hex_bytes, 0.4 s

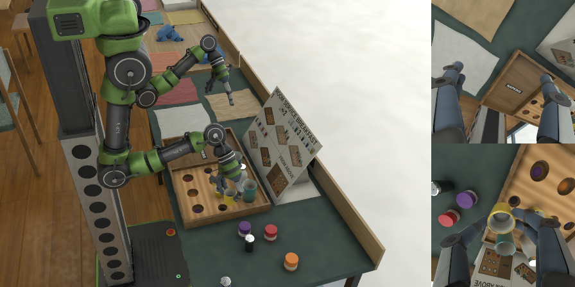R 42 1012 962, 0 100 -1, -71 0 71, 38, tips 0 -32 145, 12 22 147, -12 23 147. L 12 942 1492, 0 100 0, 68 0 -73, 126, tips 0 75 145, 12 -74 147, -12 -74 147. Base. Camera 1135, 0 63 77, 100 1 0

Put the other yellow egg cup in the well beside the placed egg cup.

65FB0380781280B71CD13800800800800800800800800800803803802800800800000800800800800800800800800800800800800
